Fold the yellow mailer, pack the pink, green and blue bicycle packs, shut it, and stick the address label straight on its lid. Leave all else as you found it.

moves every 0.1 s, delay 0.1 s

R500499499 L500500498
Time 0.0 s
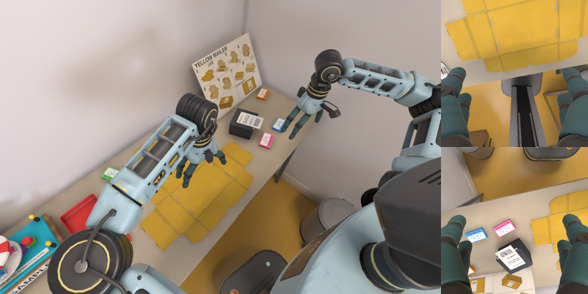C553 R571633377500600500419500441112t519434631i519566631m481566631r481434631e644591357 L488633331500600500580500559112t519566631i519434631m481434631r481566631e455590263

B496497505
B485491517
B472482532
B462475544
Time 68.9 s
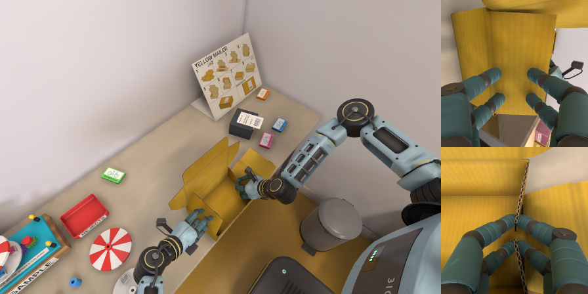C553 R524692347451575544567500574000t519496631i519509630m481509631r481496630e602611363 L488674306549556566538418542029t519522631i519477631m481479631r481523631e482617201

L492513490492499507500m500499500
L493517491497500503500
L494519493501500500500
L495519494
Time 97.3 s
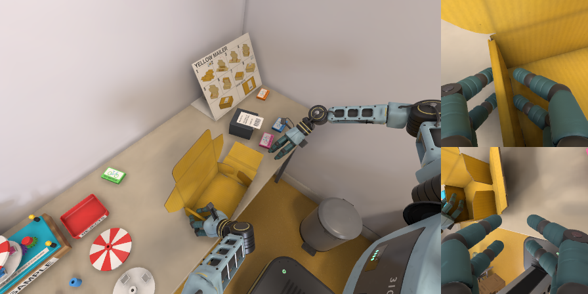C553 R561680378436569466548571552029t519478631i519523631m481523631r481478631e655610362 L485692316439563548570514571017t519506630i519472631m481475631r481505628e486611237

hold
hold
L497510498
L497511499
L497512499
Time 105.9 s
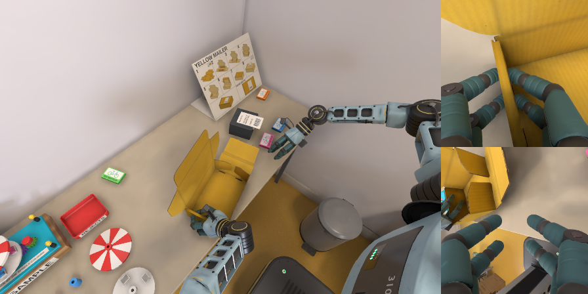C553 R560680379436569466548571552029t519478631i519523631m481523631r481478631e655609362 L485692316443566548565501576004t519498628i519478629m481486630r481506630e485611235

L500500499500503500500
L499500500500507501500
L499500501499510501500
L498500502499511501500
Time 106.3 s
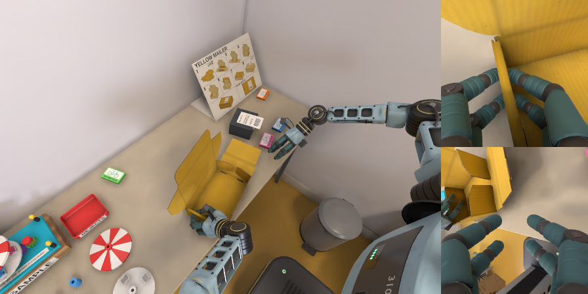C553 R560680379436569466548571552029t519478631i519523631m481523631r481478631e655609362 L485692316445566550569502573005t518498628i519478629m481486630r481506630e485611234

L498499502499512501500
L498499503499512501500
L498499503499511501500
L498500502499510501500
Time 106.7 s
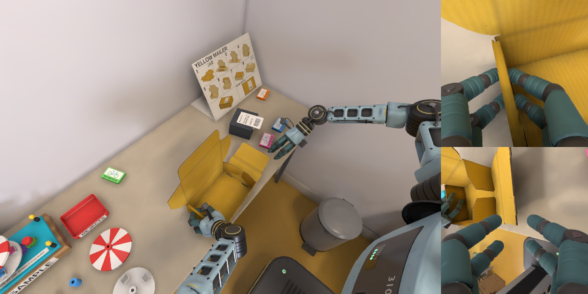C553 R560680378436569466548571552029t519478631i519523631m481523631r481478631e655610362 L485692317451567556577504564005t518498628i519478629m481486630r481506630e484609232

L498502501500507501500e498505492
L499504501t500487492
L499505501
L499507501500501500500
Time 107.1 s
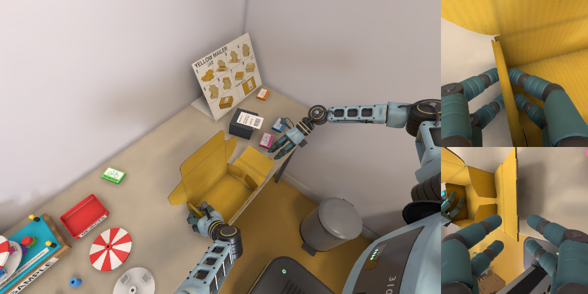C553 R560680378436569466548571552029t519478631i519523631m481523631r481478631e655609362 L484692318455567559583506556005t519498628i519478629m481486630r481506630e484609230

L498507501
hold
hold
R493504501500499500500 Lt500484489
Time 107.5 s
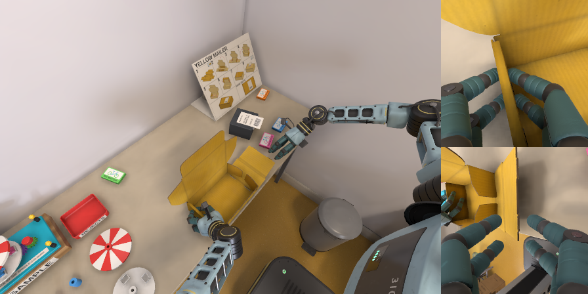C553 R561680378436569466548571552029t519478631i519523631m481523631r481478631e655609362 L484692318455567559583506556004t519498628i519478629m481487630r481506630e484610230

R488509501500497500500
R483514494
R480516486
R480515480
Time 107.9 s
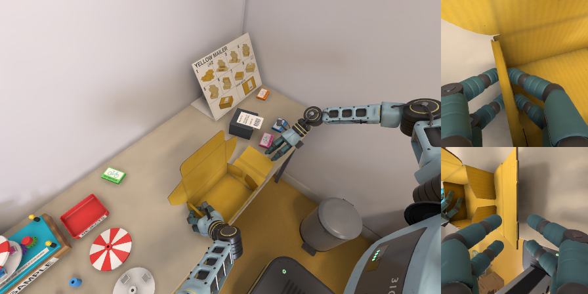C553 R558683378437569464547571553029t519478631i519523631m481523631r481478631e651610364 L484692318455567559583506556004t519498628i519478629m481486630r481506630e484610230

R481510478
R483497479
R484482481
R483469481
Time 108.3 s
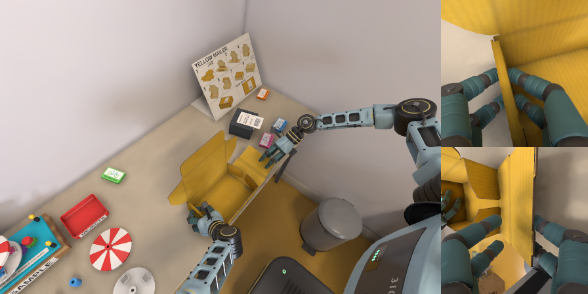C553 R551686371437569464547571553029t519478631i519523631m481523631r481478631e647611365 L484692318455567559583506556004t519498628i519478629m481486630r481506630e484610230

R482464479501500500500
R478465474504500498500
R474469470506500496500e486479503
R472474467505500496500e479478504
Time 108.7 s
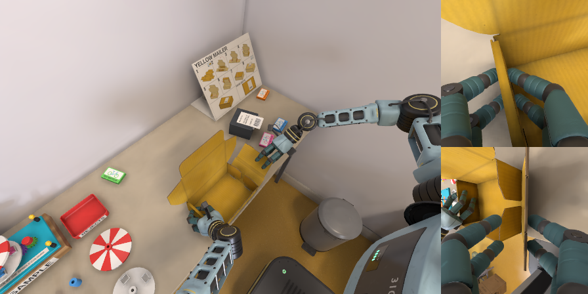C553 R544674363438571466548568555029t519478631i519523631m481523631r481478631e647607365 L484692318455567559583506556004t519498628i519477629m481486630r481506629e484610230

R470478466502500498500
R472483467497500502500m500499500
R473488470492499506500
R477494477487497508500
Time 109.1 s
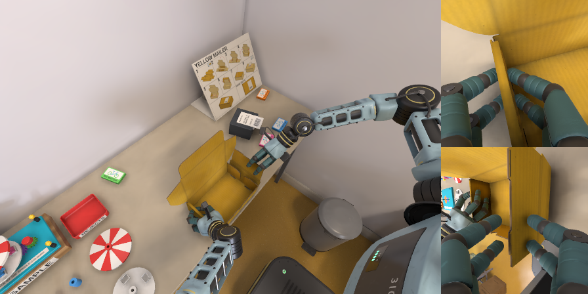C553 R534667352439572467549567556029t519478631i519523631m481524631r481478631e640601367 L484692318455567559583506556004t519498628i519477629m481486630r481506629e484610230

R481499486483496510500
R485502495481495511500m500498499
R487504501480495511500
R489508505482494511500m500496499
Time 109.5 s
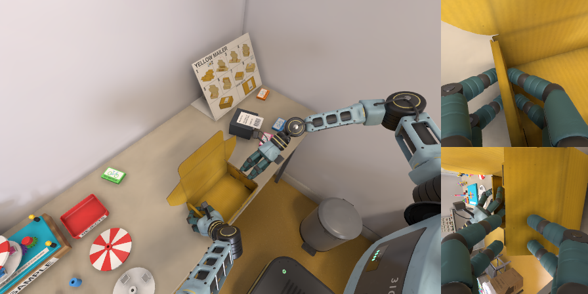C553 R528665347434557451538581544029t519478631i519523631m481524631r481477631e636607368 L484692318455567559583506556004t519498628i519477629m481486630r481506629e484610230

R492512509485494509500
R497518514491495504500m500497500 L499507500
R502521516497495499500
R504518513505497494500m500502502
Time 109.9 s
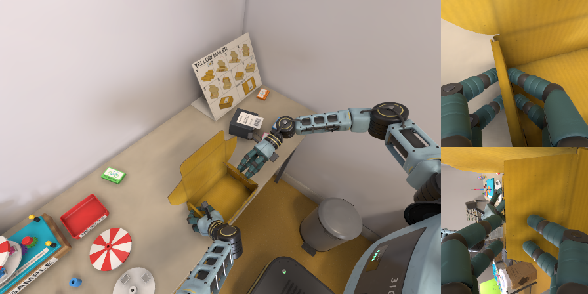C553 R526669350434543439528590532029t519478631i519523631m481518629r481477631e631617367 L484692319455567559583506556004t519498628i519477629m481486630r481506629e484610230

R504511509511498490500m500505502
R504507507515500488500m500507503
R505507507516501488500m500507502e496477503
R507510509513501490500m500503500
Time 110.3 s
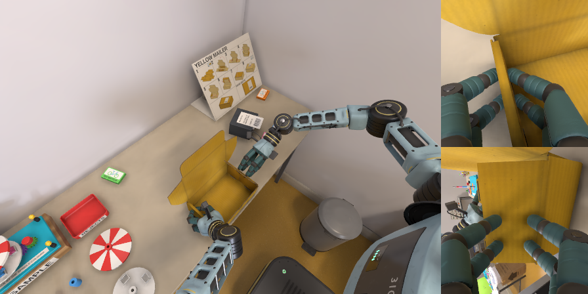C553 R527673353440554441535584541029t519478631i519523631m481520631r481477631e629615367 L484692319455567559583507556004t519498628i519477629m481486630r481506629e484610230

R508513510508501493500
R507517509503500497500m500500499
R506519508500500500500r500500501
R505519506499500502500
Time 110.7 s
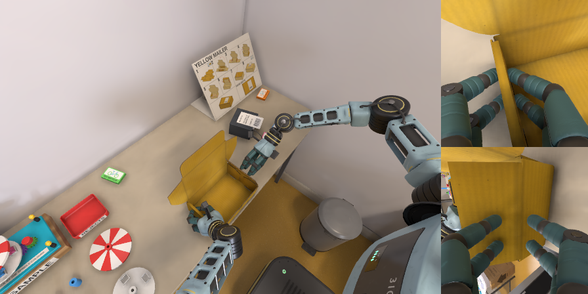C553 R531678357445565449543575550029t519478631i519523631m481523631r481478631e629612368 L484692319455567559583506556004t519498628i519477629m481486630r481506629e484610230

R504517505499500501500
R502512503
hold
hold
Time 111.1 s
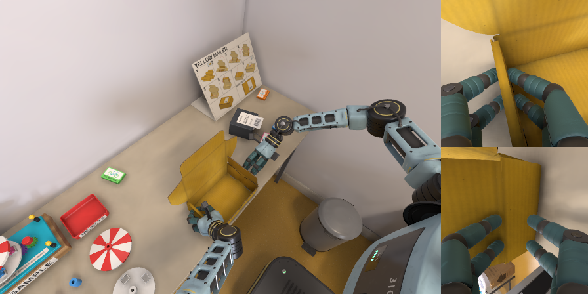C553 R532684359444564447542577549029t519478631i519523631m481523631r481478631e629615368 L484692319455567559583507556004t519498628i519477629m481486630r481506629e484610230

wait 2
Rr500498500
Rr500497500
R498500500
hold
Rr500497501
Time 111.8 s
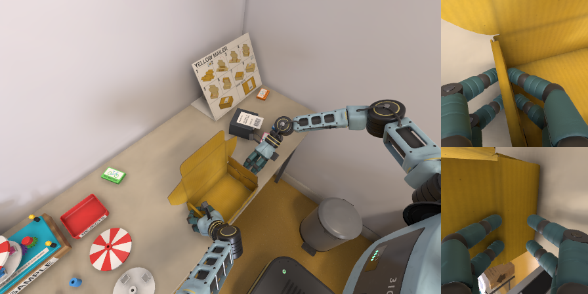C553 R532684359444564448542577549029t519478631i519523631m481523631r481478631e628615368 L484692319455567559583506556004t519498628i519477629m481486630r481506629e484610230

Rr500497501
hold
Rr500497501
hold
R496501496502501499500r500497501
R491501491506502496500
R487501486510502494500r500496501
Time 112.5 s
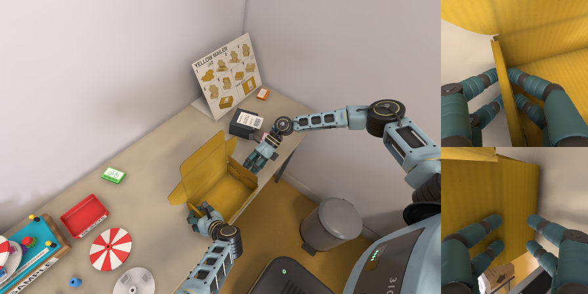C553 R532684359444565449543576549029t519478631i519523631m481523631r481479631e628615368 L484692319455567559583507556004t519498628i519477629m481486630r481506629e484610230

R485502483514503492500r500494502
R485504483516503492500r500492503
R488506486517504492500r500489504
R491507490517504492500r500485506
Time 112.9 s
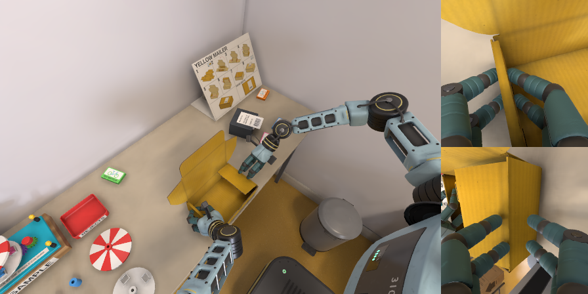C553 R529683356449577461550564559029t519478631i519523631m481523631r481487627e625609368 L484692319455567559583507556004t519498628i519477629m481486630r481505629e484610230

R493507492518505492500r500480508e478474496
R493509493515505494500r500477509e481481496
R493510494r500474509e485490497
R494511495505503499500r500470510e489496498
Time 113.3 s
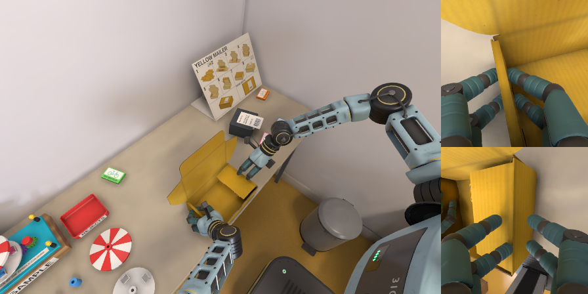C553 R528682354455586477557548567029t519478631i519523631m481523631r481491625e620600367 L484692318455567559583507556004t519498628i519477629m481486630r481505629e484610230

Rr500466510e493500499
Rr500464510
Rr500463510
Rr500462509
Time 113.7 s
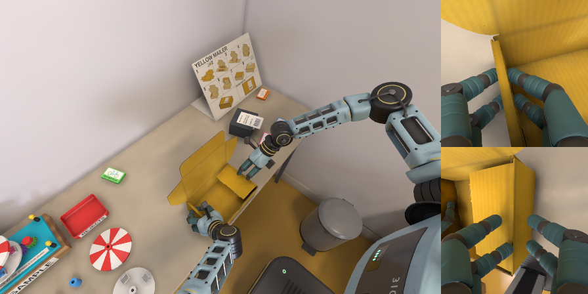C553 R528682355455587478557547568029t519478631i519523631m481523631r481491625e620599367 L484692319455567559583507556004t519498628i519477629m481486630r481505629e484610230

R494510495501502500500r500460509
R495505495498502502500r500459508
R495500495495502503500r500459507
R495495495494502504500r500458506
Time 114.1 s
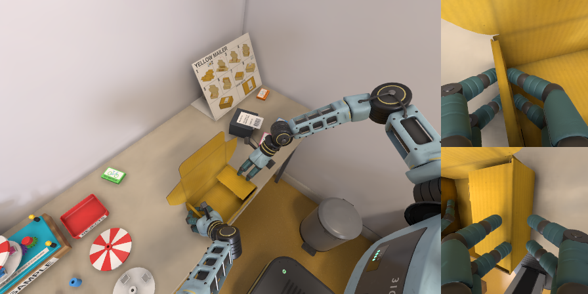C553 R528682354455586477557547567029t519478631i519523631m481523631r481489627e620600367 L483692318454567559583507556004t519497628i519477629m481485630r481504629e484610230

R495493495495502504500r500458505
R494495495r500457504
Rr500457503
Rr500456502
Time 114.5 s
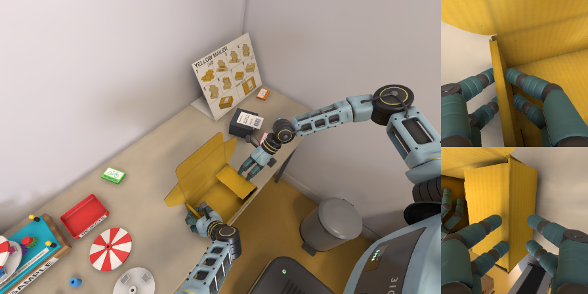C553 R529680354452583471555554564029t519478631i519523631m481523631r481486629e623602368 L483692318454567559582507556004t519496627i519475629m481484630r481504629e483610229

R494502496r500455501
Rr500455501
Rr500455500
Rr500455500
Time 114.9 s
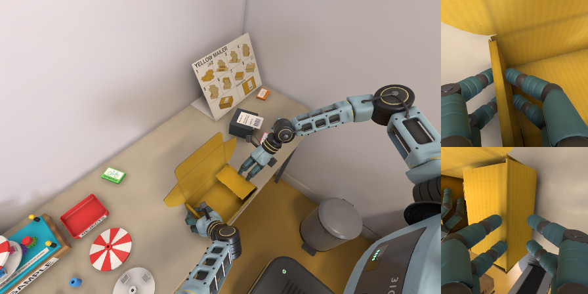C553 R529680354452583471555554564029t519478631i519523631m481523631r481483629e624602368 L483692318454567558582507556004t519495627i519475629m481484631r481503628e484610230

Rr500455500
hold
hold
R494503496497502502500r500455499
R497503498493502505500
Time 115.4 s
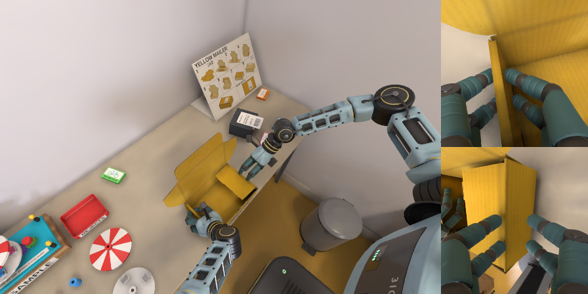C553 R529680354452583471555554564029t519478631i519523631m481523631r481481629e624602368 L483692318454567558582507556004t519495626i519474629m481484631r481503628e484610230

R500504499489502508500
R502504500487502509500
R501504500489503507500
Rr500467499 Lt499489492i500527490
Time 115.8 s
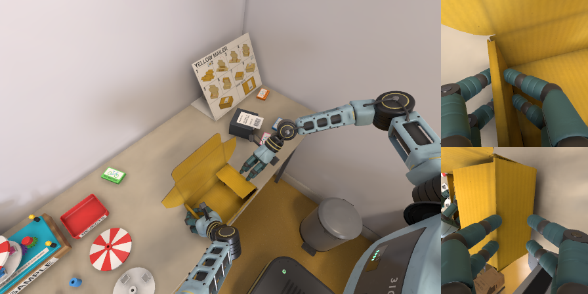C553 R530680354445574461550566556029t519477631i519523631m481523631r481469631e629608368 L483692318454567558582507557004t519494626i519473630m481483631r481503628e483610229

R496502498498502502500t500502499i500497499m500498499r500483500
Rt500506498i500489497m500490497r500509499 Lt499490493
R495502497t500507498i500488496m500489497r500515498
Rt500506499i500490497m500490498r500513499
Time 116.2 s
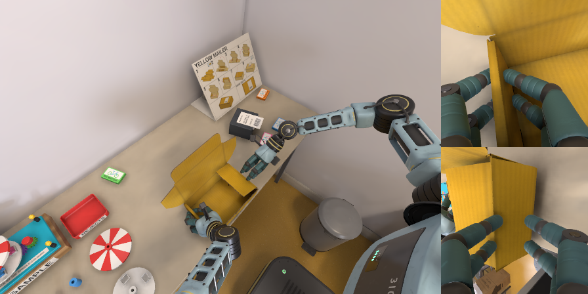C553 R530680354443571458548570553021t519480630i519517630m481518629r481473630e631611368 L483692318454567559582507556004t519494626i519473629m481483631r481503628e483610229

Rt500496502i500507502m500506502r500501502 L504506502501501499500
Ri500510503m500509503r500496503 Li500526491
Rr500493504
Rt500496500i500507501m500506501r500490504
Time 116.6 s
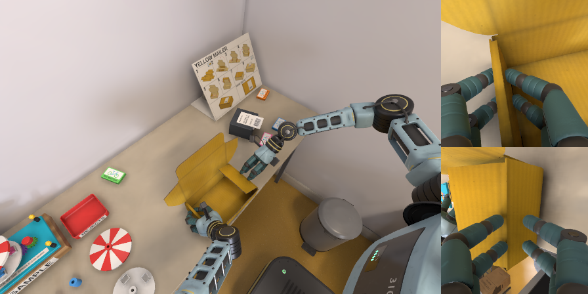C553 R530680354443571459549570553024t519479631i519519630m481520630r481483629e631610368 L483692318454567559582507556004t519495627i519475629m481483631r481503628e484610230

R498500500501501499500r500488504 L503506501500501500500
R498501499r500486503 L503507501499501500500
R498501499502502498500i500501500r500485503 L503507501498501501500
R497502499502502498500r500484503 L503507501498501501500
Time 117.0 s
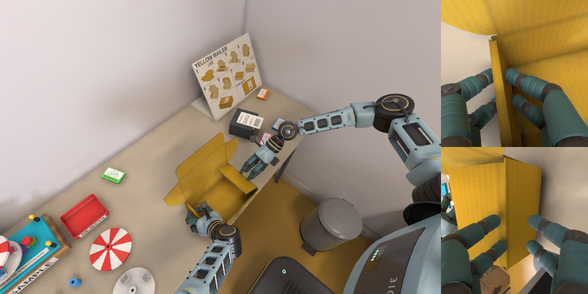C553 R530680354443572460549569553032t519476631i519524631m481524631r481483630e631610368 L483692318454567558582508556004t519495627i519474629m481483631r481503628e484610230

R497502498503502498500r500483503 L502507501498501501500
R495502496504502497500r500482503 L502507500499501501500
R491502491507501494500r500481503
R487503487510501490500r500479503
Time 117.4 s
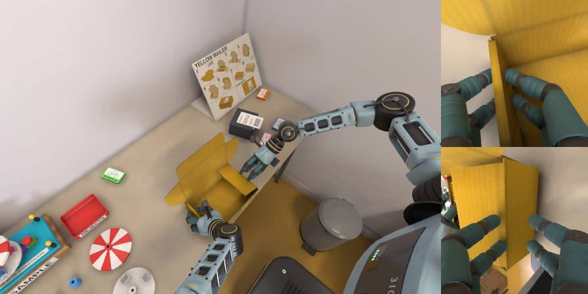C553 R531681354445575463552565555032t519476631i519524631m481524631r481482630e630608368 L483692318452567556582512556004t519495626i519474630m481484631r481503628e484610232

R486505486515502488500r500477503 L502506500500501499500
R487508488518503487500r500472504e461474494
R489510490521505490500r500467505e465480493
R491514493523506494500r500462507e472490494
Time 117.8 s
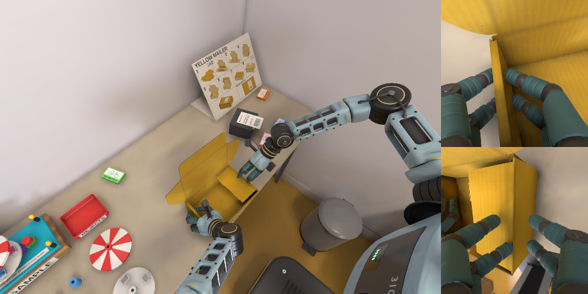C553 R528682351457587477561547564032t519476631i519524631m481524631r481491624e621601367 L483692318452567556582513556004t519495627i519475630m481483631r481503628e484609232

R492519494524507499500r500457508e479501496
R491523496521507502500r500454509e481510497
R491524497515506503500e484515498
R498502502497499499500e501499500 L497502501500500500500
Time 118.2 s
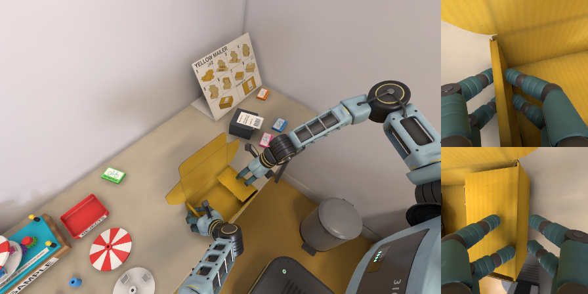C553 R527682350458591502565529570032t519476631i519524631m481524631r481494618e615598366 L483692318451567556582513556004t519495627i519475630m481483631r481503628e484610232

Rr500450514e502498500
R497502503r500452512
Rr500454506
hold
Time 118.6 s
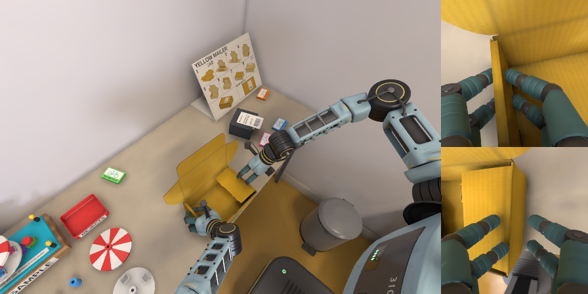C553 R528682351460592495564532570032t519476631i519524631m481524631r481485626e617597366 L481692318450567555581514556004t519495627i519475630m481483631r481503628e484609232

R496503499498501503500r500455504 L504503501
R499500501492501506500 L504504501
R502497503487501509500 L504505502
R502495504483500512500r500457501
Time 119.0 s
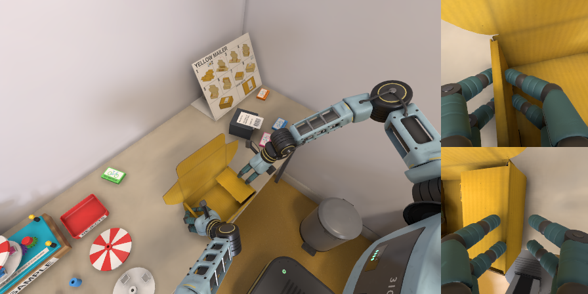C553 R529682352458590492563535569032t519476631i519524631m481524631r481482628e619598367 L481692318450567555581514556004t519495627i519475630m481483631r481502628e484609232

R500496503481500513500r500459500 L505506502
R498499502480500513500
R496501501480500513500 Lr500476483
R494502500480500513500r500470498
